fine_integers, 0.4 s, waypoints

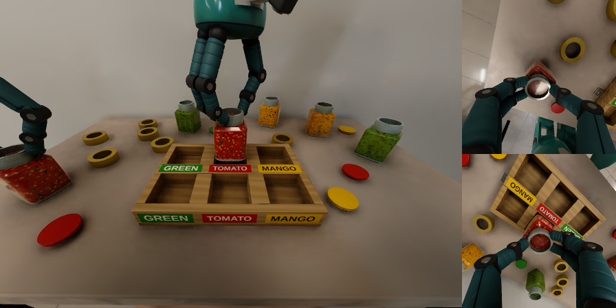R 427 -1 116, 0 1 -100, -65 76 1, 31, tips 0 -24 144, 12 24 145, -12 24 146. L 372 300 80, -1 0 -100, 34 -94 0, 31, tips 0 24 144, 12 -24 145, -12 -24 146. Base. Head 0 35. Camera 196 0 194, 82 0 -57, 0 -100 0
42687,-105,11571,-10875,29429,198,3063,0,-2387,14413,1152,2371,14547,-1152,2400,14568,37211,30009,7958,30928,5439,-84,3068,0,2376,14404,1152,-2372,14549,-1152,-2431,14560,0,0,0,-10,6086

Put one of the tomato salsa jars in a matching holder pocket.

42687,-105,9371,-10784,29420,231,1603,0,630,12984,1152,-21,13653,-1151,-97,13651,37182,29994,7896,30946,5280,-108,1608,0,-541,12989,1152,27,13656,-1152,68,13662,-70,-28,1,-40,5949
